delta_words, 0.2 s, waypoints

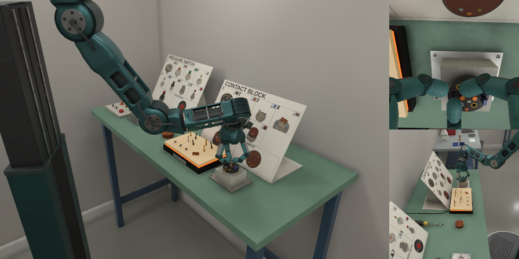R 126 584 947, 0 100 0, 15 0 -99, 15, tips 0 -17 137, 14 8 136, -12 7 133. Base. Camera 650, 0 43 90, 100 1 0

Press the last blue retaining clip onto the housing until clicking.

R down 8 open 3t500500500i500500500m497502503 B500500500
